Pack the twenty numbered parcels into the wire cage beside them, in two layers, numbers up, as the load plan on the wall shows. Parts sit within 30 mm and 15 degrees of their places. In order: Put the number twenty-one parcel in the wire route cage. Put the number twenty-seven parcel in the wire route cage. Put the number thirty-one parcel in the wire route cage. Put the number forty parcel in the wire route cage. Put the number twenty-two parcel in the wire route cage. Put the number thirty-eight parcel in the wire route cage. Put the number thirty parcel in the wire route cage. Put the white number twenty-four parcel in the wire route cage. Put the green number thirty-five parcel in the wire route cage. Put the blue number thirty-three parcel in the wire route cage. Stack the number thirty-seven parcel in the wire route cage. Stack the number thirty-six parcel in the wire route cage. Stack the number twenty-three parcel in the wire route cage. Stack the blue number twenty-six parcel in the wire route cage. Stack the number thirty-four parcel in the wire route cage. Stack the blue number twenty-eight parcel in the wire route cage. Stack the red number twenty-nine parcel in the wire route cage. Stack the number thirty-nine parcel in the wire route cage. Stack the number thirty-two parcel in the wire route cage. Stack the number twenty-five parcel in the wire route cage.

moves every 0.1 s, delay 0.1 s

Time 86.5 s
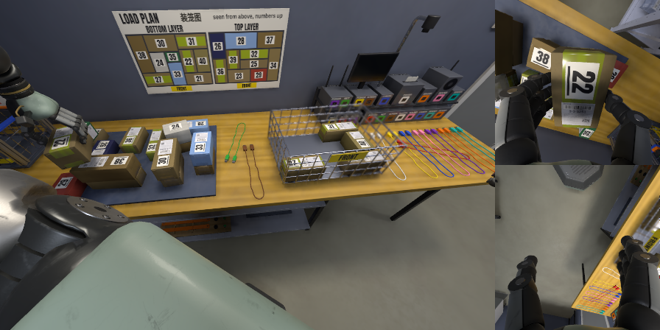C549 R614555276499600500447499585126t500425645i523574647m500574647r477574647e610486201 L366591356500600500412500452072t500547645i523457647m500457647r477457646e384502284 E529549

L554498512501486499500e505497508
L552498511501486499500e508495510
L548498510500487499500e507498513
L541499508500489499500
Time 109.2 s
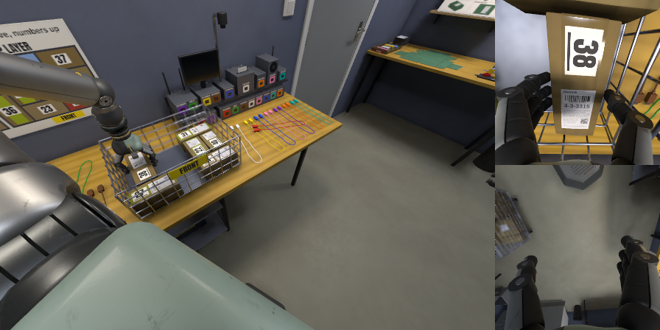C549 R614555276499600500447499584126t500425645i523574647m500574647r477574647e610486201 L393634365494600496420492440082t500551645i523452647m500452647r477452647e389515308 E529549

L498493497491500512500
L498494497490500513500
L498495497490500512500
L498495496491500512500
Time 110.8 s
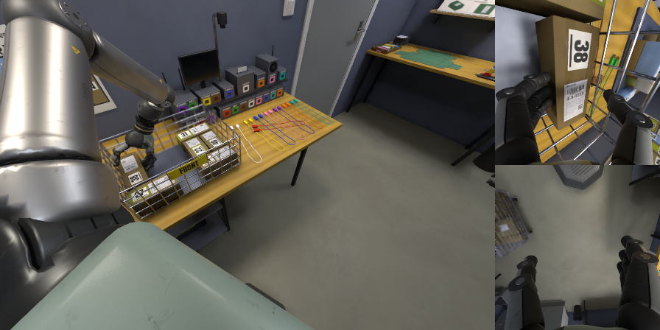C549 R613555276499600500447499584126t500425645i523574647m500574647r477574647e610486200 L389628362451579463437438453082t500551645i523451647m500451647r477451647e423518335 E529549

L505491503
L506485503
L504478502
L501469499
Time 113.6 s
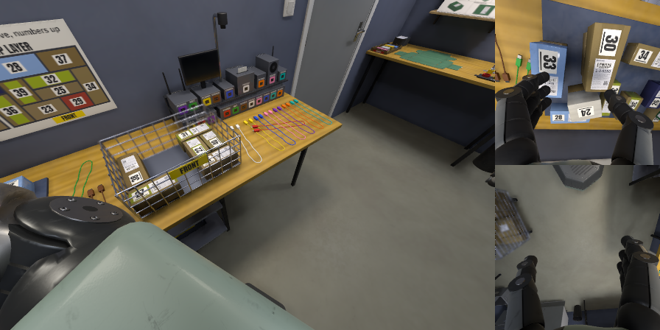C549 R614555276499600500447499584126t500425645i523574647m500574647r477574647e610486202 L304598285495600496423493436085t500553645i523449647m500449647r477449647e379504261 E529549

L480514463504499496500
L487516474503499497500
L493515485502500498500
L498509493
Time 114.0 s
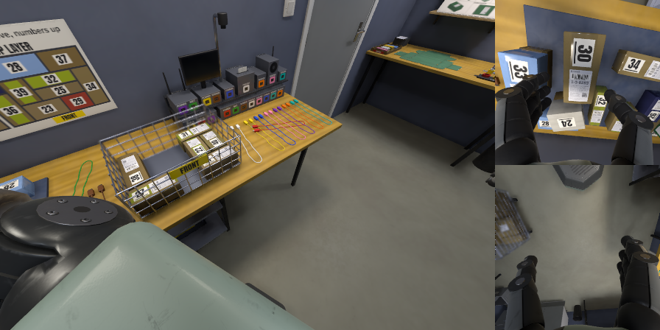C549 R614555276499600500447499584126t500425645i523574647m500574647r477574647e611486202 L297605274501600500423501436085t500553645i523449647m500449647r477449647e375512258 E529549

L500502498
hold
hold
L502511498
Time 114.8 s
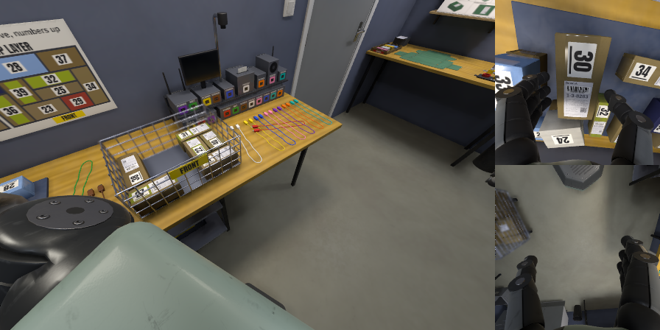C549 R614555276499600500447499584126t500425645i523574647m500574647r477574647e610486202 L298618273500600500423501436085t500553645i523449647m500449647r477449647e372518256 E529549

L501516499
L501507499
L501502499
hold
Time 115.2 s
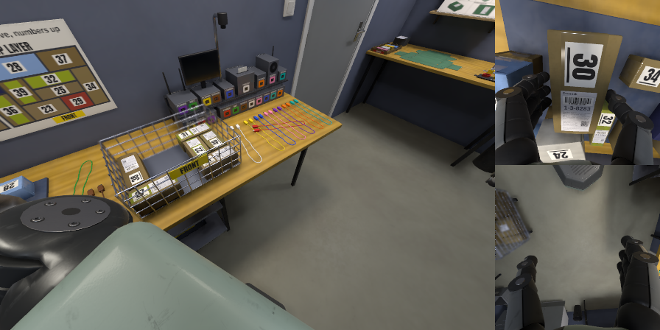C549 R614555276499600500447499585126t500425645i523574647m500574647r477574647e610486202 L298623273500600499423499436085t500553645i523449647m500449647r477449647e371521256 E529549

hold
Lt500497500i500501500m500502500r500501500
Lt500494500i500505500m500505500r500505500
Li500508500m500509500r500508500
Lt500495500i500505500m500505500r500510500
Lt500503500i500505500m500505500r500505500
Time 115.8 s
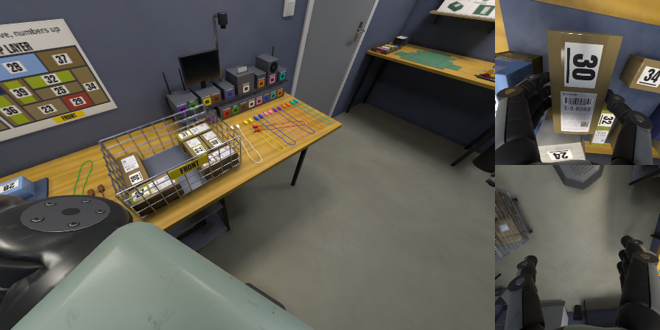C549 R614555276499600500447499584126t500425645i523574647m500574647r477574647e610486202 L298623273500600499423499436076t500549645i523455647m500455647r477455647e371521256 E529549

Lt500502500i500500499m500501500r500499500
Lt500495500i500503500m500503500r500501500
Lt500487500i500505500m500505500r500505500
L501497499t500485499i500507500m500507499r500507499
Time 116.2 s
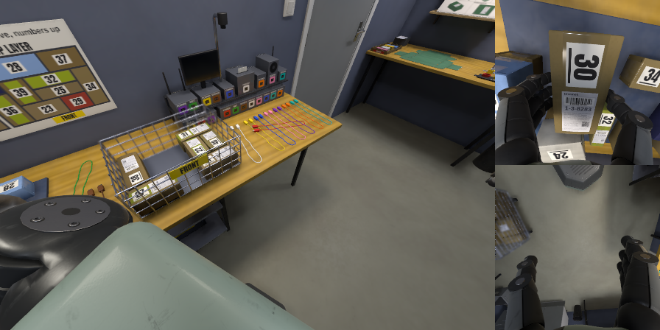C549 R614555276499600500447499585126t500425645i523574647m500574647r477574647e610486202 L298623273500600499423499436075t500549645i523456647m500456647r477456647e371521256 E529549

L501485500501501500500m500508499
L502470502501502500500t500485498i500510499m500511499r500510499
L506459509500505500500t500485499
L510453519500508500500
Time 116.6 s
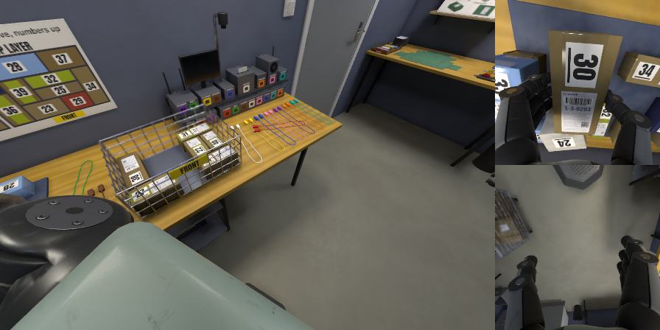C549 R614555276499600500447499584126t500425645i523574647m500574647r477574647e611486202 L299612275500600500421500439072t500547645i523458646m500458646r477457646e374514256 E529549

L515456529500511500500
L519463535500513500500
L522471540500514500500
L524476541500514500500
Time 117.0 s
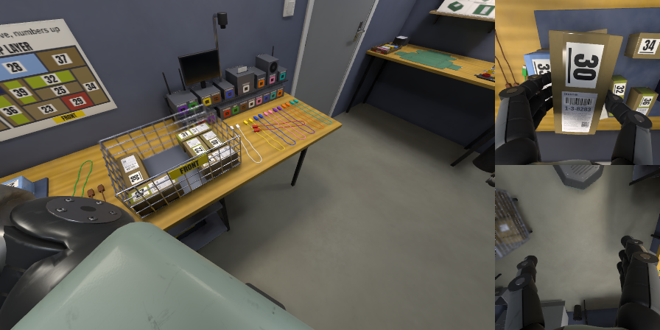C549 R614555276499600500447499584126t500425645i523574647m500574647r477574647e610486201 L306596290499600500411499455072t500548645i523458646m500458646r477458646e381502262 E529549

L527483543501515499500
L528488544501514500500
L530493544501514500500
L532496542500514500500
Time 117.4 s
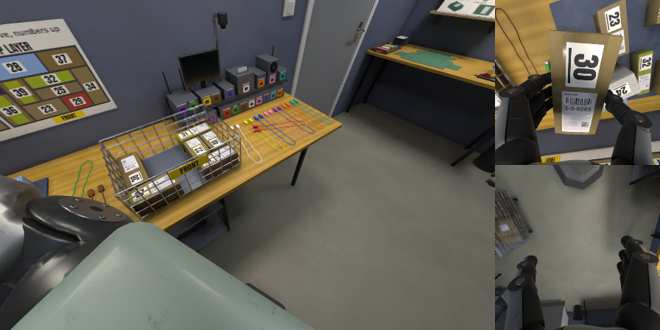C549 R614555276499600500447499584126t500425645i523574647m500574647r477574647e610486201 L319591309499600500403499475072t500548645i523458646m500458646r477458646e386496268 E529549

L533498541500515500500
L534498542501515499500
L534498540501514499500
L536498539500514500500e511492518
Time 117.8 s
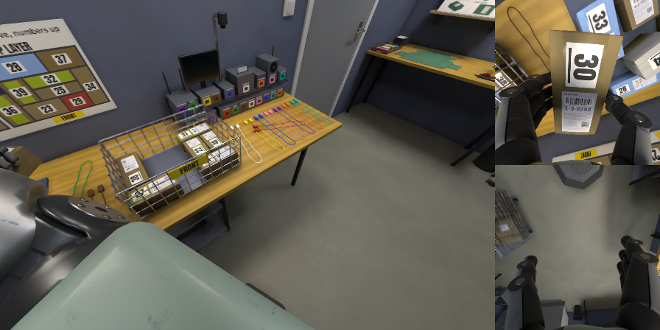C549 R614555276499600500447499584126t500425645i523574647m500574647r477574647e610486201 L334591328500600500400500498072t500548645i523458646m500458646r477458646e390493275 E529549

L537498537500515500500e512492518
L539497537501515500500e511495516
L539498535501514500500e510496516
L539497534501515500500
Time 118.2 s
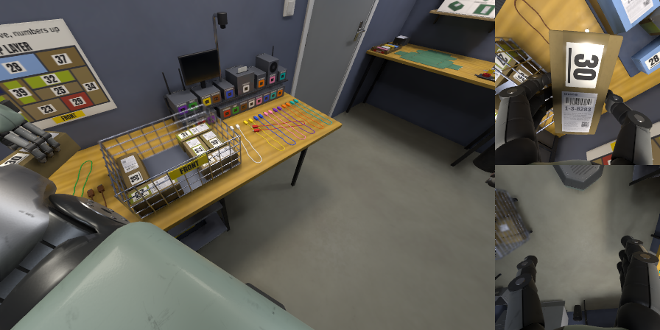C549 R614555276499600500447499585126t500425645i523574647m500574647r477574647e610486201 L351591345499600500402499520072t500548645i523458646m500458646r477458646e395490283 E529549

L541498534500515499500e507500517
L543498533500515499500e500506515
L543498532501515500500e499508514
L544498531501515500500e500508516
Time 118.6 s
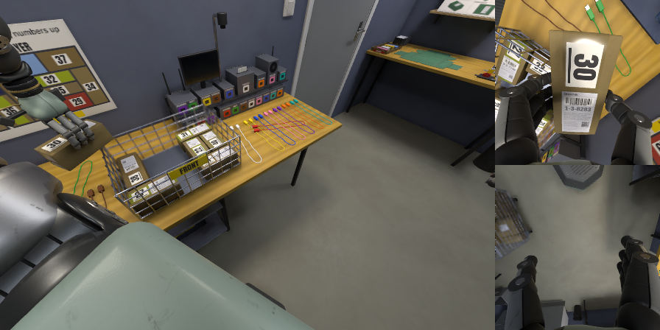C549 R614555276499600500447499584126t500425645i523574647m500574647r477574647e610486201 L369591360500600500409500542072t500548645i523458646m500458646r477458646e397491289 E529549

L546498529500515499500e505505520
L546497528500516500500e511502522
L546498526501516500500e510505522
L547498525501515499500e511505522
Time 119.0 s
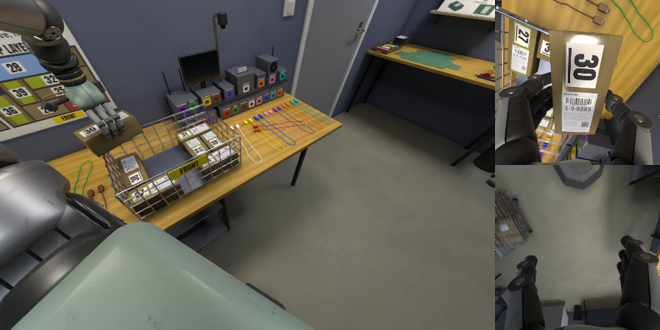C549 R614555276499600500447499584126t500425645i523574647m500574647r477574647e610486201 L389591373500600500422500563072t500548645i523458646m500458646r477458647e400493298 E529549

L546498523500515499500e512505523
L542498520500514500500e512505522
L535498516501512500500
L526498510501508500500
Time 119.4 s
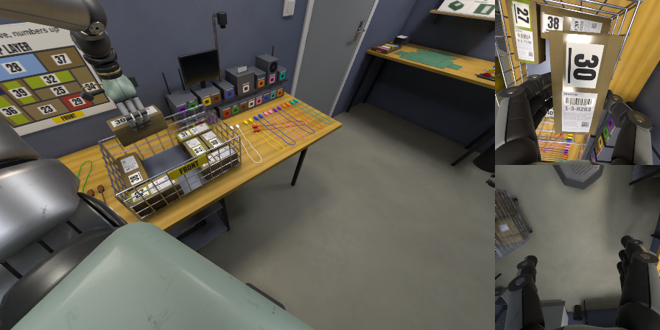C549 R614555276499600500447499585126t500425645i523574647m500574647r477574647e610486200 L407591382500600500437500578072t500548645i523458646m500458646r477458646e405495307 E529549

L514497504501504500500
hold
L500498498
L500499498500500499500
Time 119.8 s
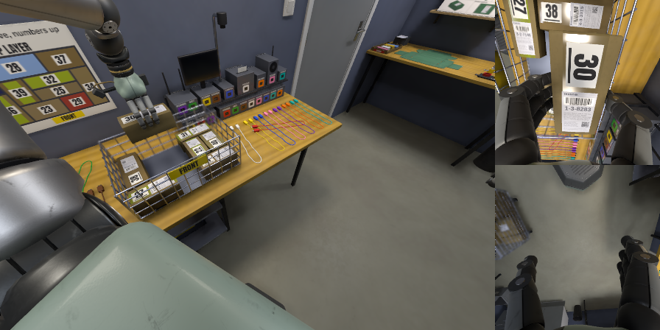C549 R613555276499600500447499584126t500425645i523574647m500574647r477574647e610486201 L411591384500600501440499580072t500548645i523458646m500458646r477458646e407494308 E529549

hold
L500498499
L500500498
L499511497500500501500
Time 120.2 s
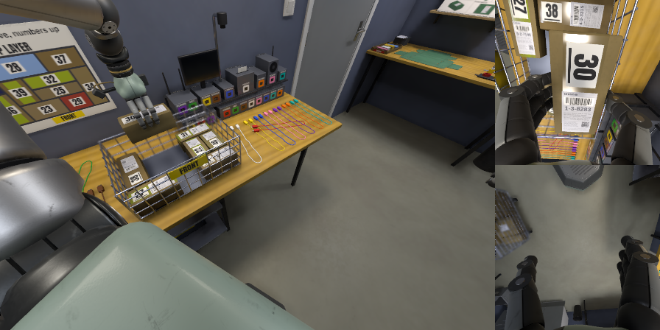C549 R614555276499600500447499585126t500425645i523574647m500574647r477574647e610486201 L411591384501600501440500580072t500548645i523458646m500458646r477458646e406495308 E529549

L498525496499500502500
L499539496
L499549498500499501500
L499550498
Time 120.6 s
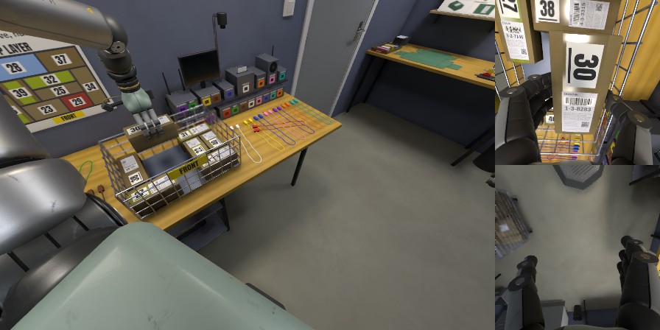C549 R614555276499600500447499584126t500425645i523574647m500574647r477574647e610486201 L410608383499600499439500580072t500548645i523458646m500458646r477458647e403502313 E529549

L499546498
L500541498
L500535499
L498527502
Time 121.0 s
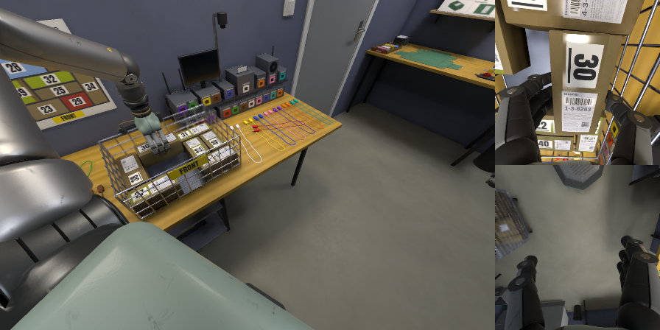C549 R614555276499600500447499584126t500425645i523574647m500574647r477574647e610486200 L410627383498600499439500579072t500548645i523458646m500458646r477458646e401512319 E529549

L496521505
L497514503
L498510500
L500504499
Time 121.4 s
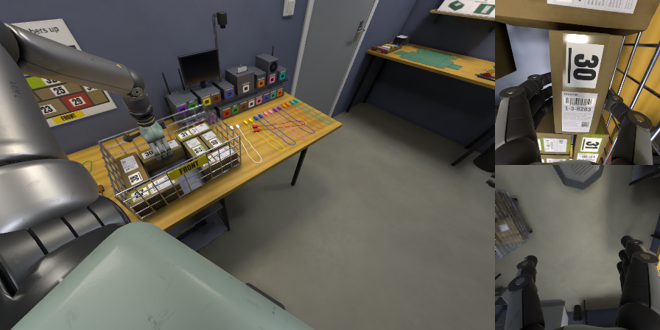C549 R614555276499600500447499585126t500425645i523574647m500574647r477574647e610486200 L408635385498600499439499579072t500548645i523458646m500458646r477458646e401517322 E529549

hold
hold
hold
L500499499t500489500i500506500m500507500r500506500
Lt500496500i500502500m500502500r500502500
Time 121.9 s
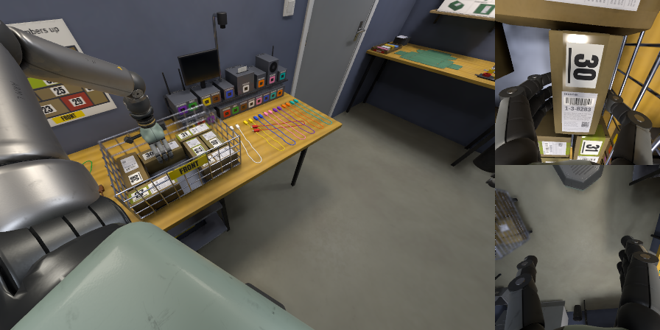C549 R614555276499600500447499585126t500425645i523574647m500574647r477574647e610486200 L408636385498600500439499579072t500548645i523458646m500458646r477458647e401518323 E529549

Lt500501500i500499500m500499500r500499500
hold
Li500499500m500499500r500499500
Lt500501500i500499500m500499500r500499500
Lt500502500i500497500m500497500r500497500
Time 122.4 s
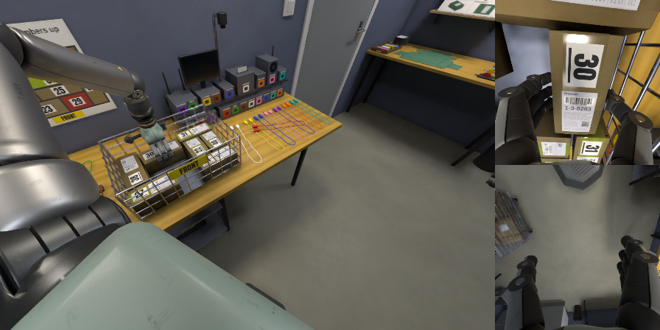C549 R614555276499600500447499585126t500425645i523574647m500574647r477574647e610486200 L408636385498600500439499579076t500550645i523456646m500456647r477456647e401518323 E529549

Lt500503500i500497500m500497500r500497500
Lt500503500
Lt500501500i500497500m500497500r500497500
L500498498t500499500
L500494499503501502500t500498500
L500490500507502504500
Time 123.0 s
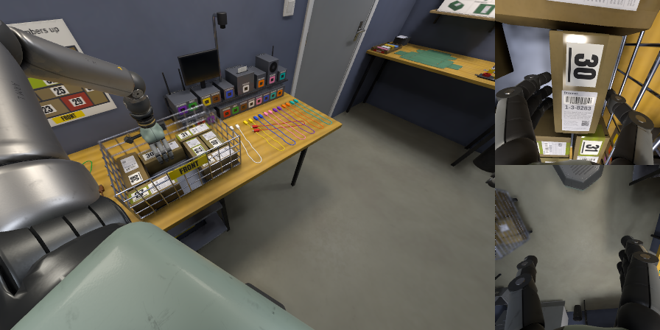C549 R614555276499600500447499585126t500425645i523574647m500574647r477574647e610486200 L408635385498600500439499579082t500552645i523452646m500452647r477452647e401517322 E529549

L499490500510501506500
L498493500512500508500
L498494501512500510500
L499494502512500510500
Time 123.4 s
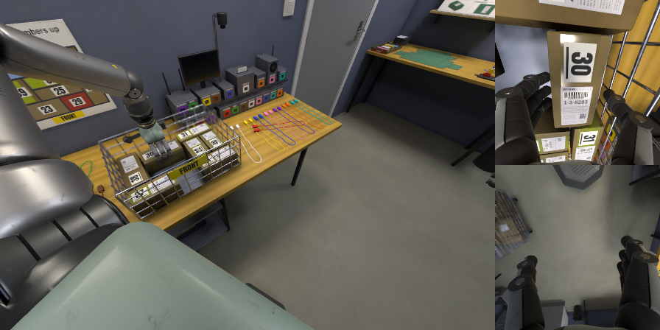C549 R614555276499600500447499585126t500425645i523574647m500574647r477574647e610486201 L407632386488598516442480579082t500551645i523451646m500451647r477451647e398513318 E529549

L499495502512500509500
L498495502512500509500
L497495501512500509500
L498495501513500509500e508496504
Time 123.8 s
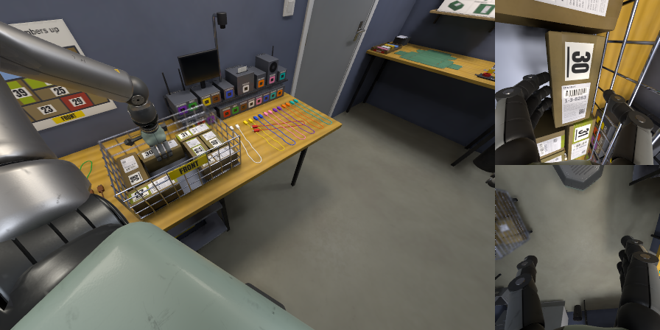C549 R614556276499600500447499585126t500425645i523574647m500574647r477574647e610486201 L406630388475591533446458573082t500551645i523451646m500451647r477451647e399511317 E529549

L499496501512500509500
L499497501509500507500
L500498501505500504500r500501500
hold
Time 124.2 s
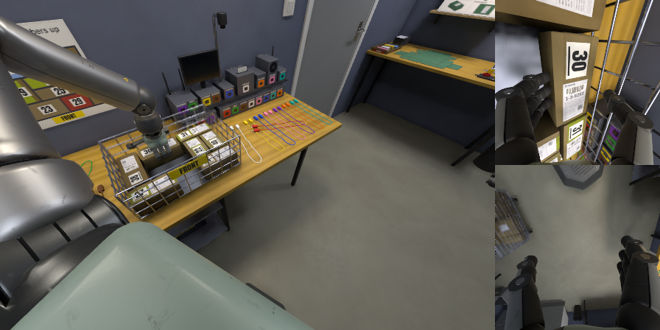C549 R614555276499600500447499584126t500425645i523574647m500574647r477574647e610486201 L405629389465581546452442565082t500551645i523451646m500451647r477451647e402510319 E529549

hold
L499498498
hold
hold
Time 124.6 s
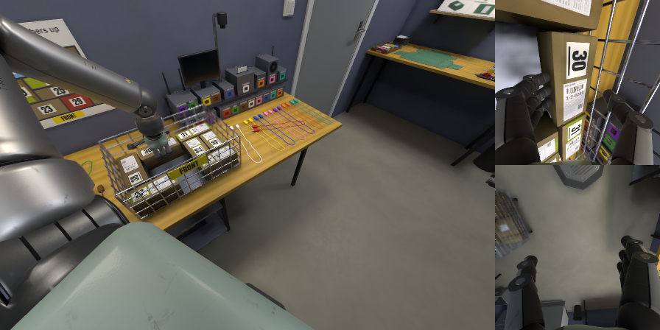C549 R614555276499600500447499585126t500425645i523574647m500574647r477574647e610486201 L405628389464581547452441565082t500551645i523451646m500451647r477451647e402510319 E529549

L502496496t500502500i500498500m500498500r500498500
L504492493
L504485493
L503478494
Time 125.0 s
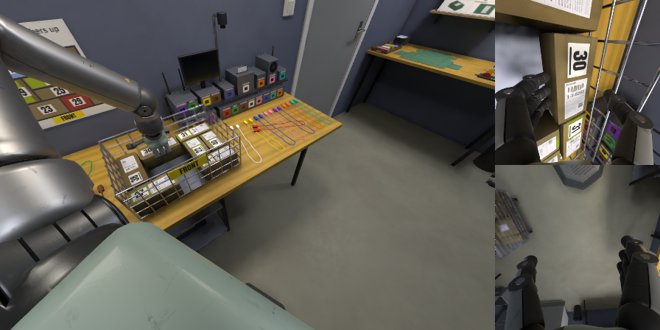C549 R614555276499600500447499585126t500425645i523574647m500574647r477574647e610486201 L406626387464581547452441565084t500552645i523450646m500450647r477450647e402507317 E529549

L498470495498501498500t500501500r500499500
L490465495494501496500e494478473
L476466491489501492500e489480466
L463470488485501489500
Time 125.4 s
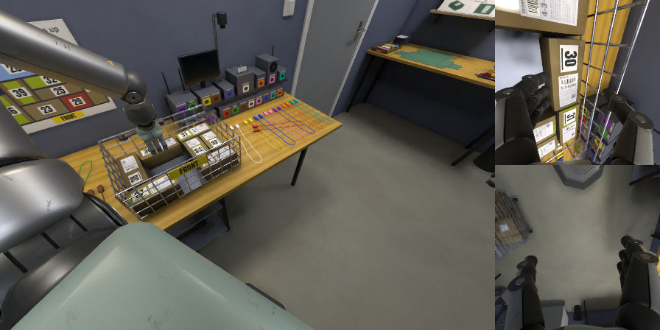C549 R613555276499600500447499584126t500425645i523574647m500574647r477574647e610486201 L404614385469585542450447569085t500552645i523449646m500449647r477449647e399499305 E529549

L455477486483502487500
L452484485482502487500
L453489485482502487500
L458493486483502488500
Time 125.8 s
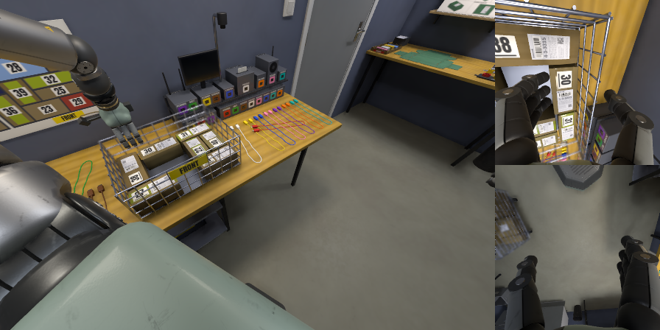C549 R614555276499600501447499584126t500425645i523574647m500574647r477574647e610486201 L384605380487597519445477580085t500552645i523449646m500449647r477449647e394498298 E529549

L466496488486501491500
L475498491490500494500
L487498494495500497500
hold
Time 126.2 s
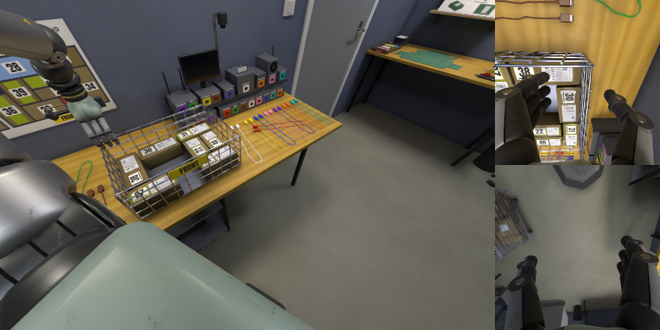C549 R614555276499600500447499585126t500425645i523574647m500574647r477574647e610486201 L371604375500600501445499583085t500552645i523449646m500449647r477449647e396501304 E529549

hold
L501498498500500500500
hold
hold
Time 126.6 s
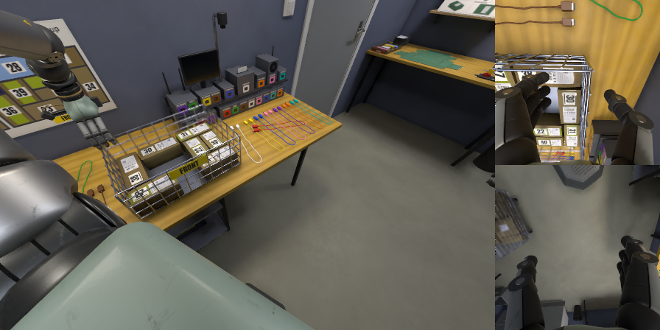C549 R614555276499600500447499585126t500425645i523574647m500574647r477574647e610486201 L371603375500600500445500583085t500552645i523449646m500449647r477449647e396501305 E529549

L500499499
B495506507
B487516520
L497500498 B478527535
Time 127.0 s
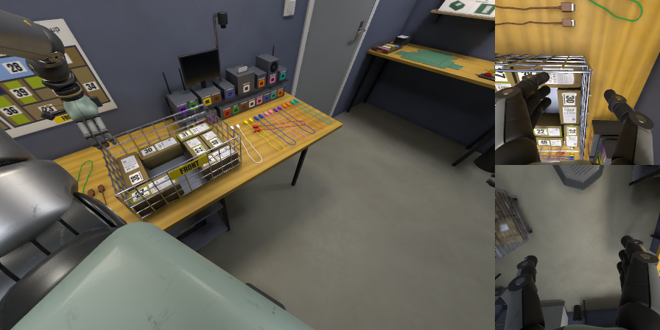C549 R613556276499600500447499585126t500425645i523574647m500574647r477574647e607486201 L370603374499600500445500583085t500552645i523449646m500449647r477449647e391501303 E529549

B471536546
B465542554
B462545558
B461545559
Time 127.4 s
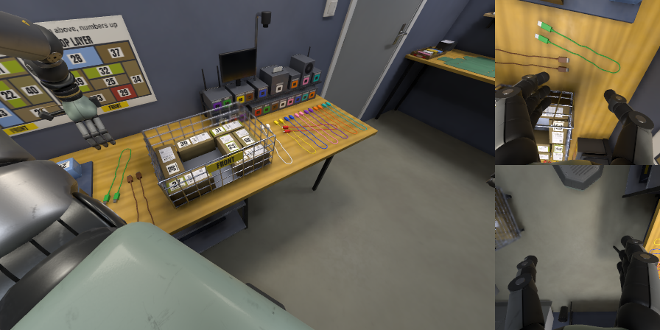C549 R613555275499600500446499584126t500425645i523574647m500574647r477574647e607486202 L370604374500600500445500583085t500552645i523449646m500449647r477449647e390501301 E529549

B465541554
B469536548
B477528538
B485518525
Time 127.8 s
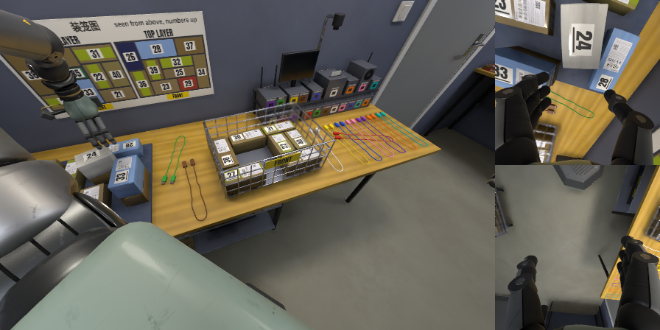C549 R614555276500600500447500585126t500425645i523574647m500574647r477574647e611486202 L371604375500600500445500583085t500552645i523449646m500449647r477449647e395501303 E529549

B493508512
hold
hold
hold
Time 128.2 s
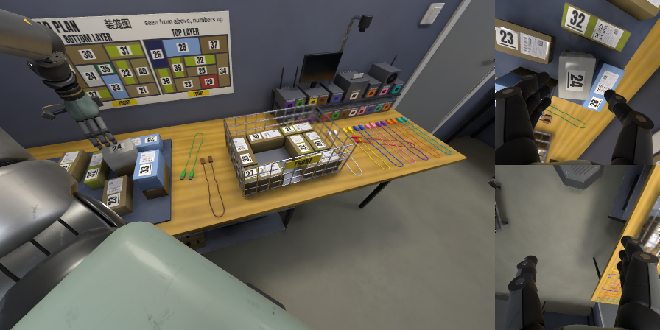C549 R615556276499600500447499585126t500425645i523574647m500574647r477574647e611486201 L372603375500600500445500583085t500552645i523449646m500449647r477449647e397501304 E529549

hold
hold
hold
hold
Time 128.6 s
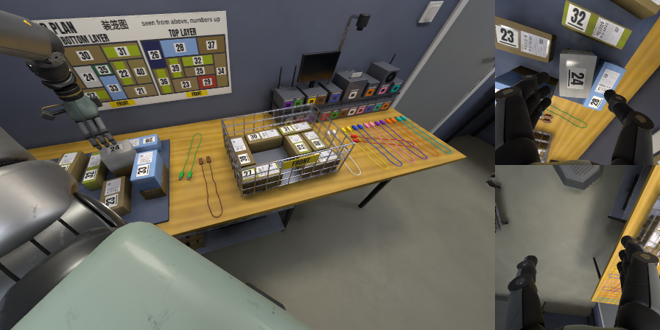C549 R614555276499600500446499584126t500425645i523574647m500574647r477574647e610486201 L371604375500600500445500583085t500552645i523449646m500449647r477449647e396502304 E529549

hold
hold
L504507498500501500500
L506517498
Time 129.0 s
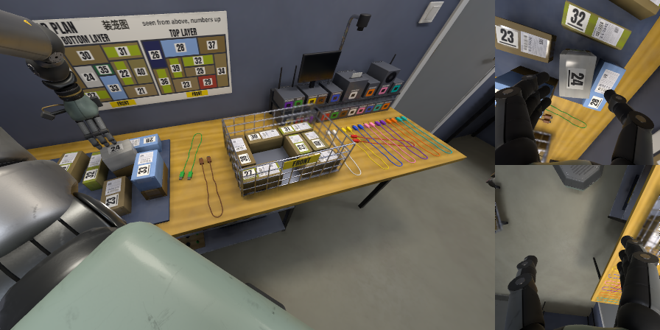C549 R614555276499600500447499585126t500425645i523574647m500574647r477574647e610486201 L371604375500600500445500583085t500552645i523449646m500449647r477449647e395502305 E529549

L505526498500501500500
L503530499
L502527499
L501523499
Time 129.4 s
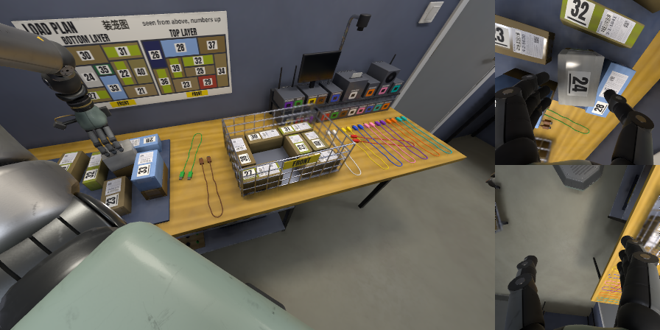C549 R614555276499600500447499584126t500425645i523574647m500574647r477574647e610486201 L373616374500600500446500584085t500552645i523449646m500449647r477449647e393508307 E529549

L501517498
L501512498
L500505498
hold
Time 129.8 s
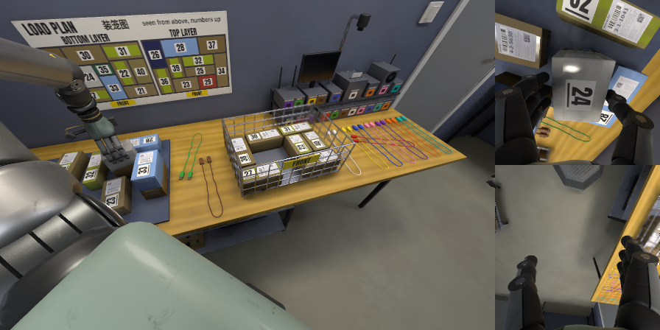C549 R614555276499600500447499585126t500425645i523574647m500574647r477574647e610486201 L373623374500600500446500584085t500552645i523449646m500449647r477449647e391511308 E529549

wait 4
L500499498
hold
hold
Lt500498500i500502500m500502500r500502500
Lt500494500i500506500m500505500r500505500
Lt500491500i500509500m500509500r500509500
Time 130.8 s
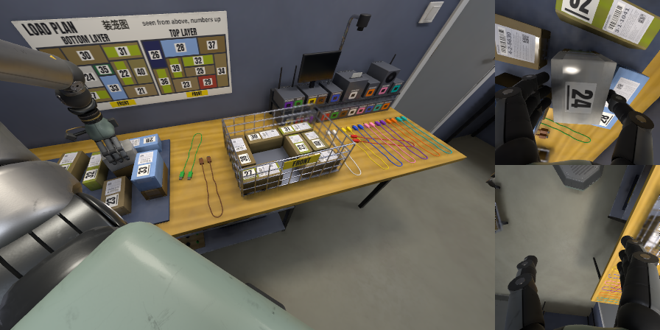C549 R614555276499600500447499584126t500425645i523574647m500574647r477574647e610486201 L373623374500600500446500584084t500552645i523450646m500450647r477450647e391511308 E529549

Lt500491500i500505500m500505500r500505500
Lt500503500i500505500m500505500r500505500
Lt500501500i500502500m500501500r500501500
Lt500494500i500505500m500504500r500504500
L500499499t500486499i500506500m500505500r500505500
L500497499t500485499m500506500r500506500
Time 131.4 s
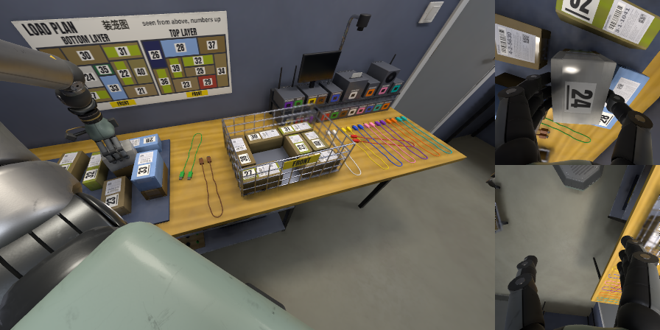C549 R614555276499600500447499585126t500425645i523574647m500574647r477574647e610486201 L373623374500600500446500584074t500548645i523456646m500456647r477456647e391511308 E529549

L501486499500498500500t500484499i500509500m500509500r500509500
L502474499500495500500i500510500m500510500
L507468498501489500500r500510499
L513468498500482500500r500509499
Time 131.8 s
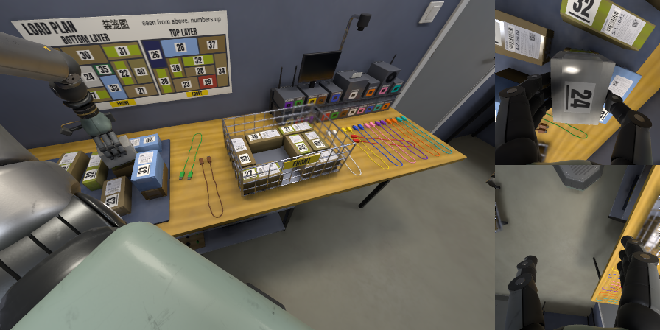C549 R614555276499600500447499585126t500425645i523574647m500574647r477574647e610486200 L374615374500600500439500579072t500547645i523457647m500457647r477457647e392507305 E529549

L518469499500477500500i500509499
L523471500500473500500
L528474500500472499500
L531477500500472499500
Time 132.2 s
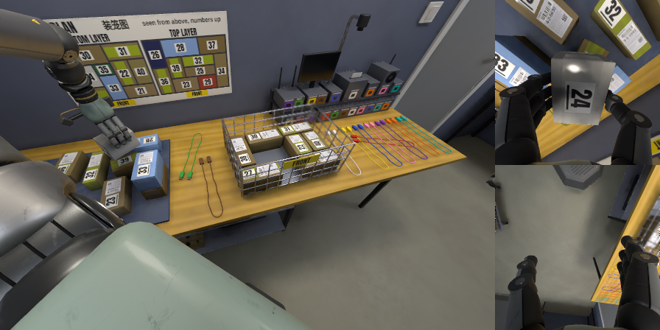C549 R614555276499600500447499585126t500425645i523574647m500574647r477574647e610486201 L384603375500600500413500549072t500547645i523457647m500457647r477457647e393503302 E529549

L533480499500471500500
L534482499500471500500
L536484499500471499500
L536487500500471499500
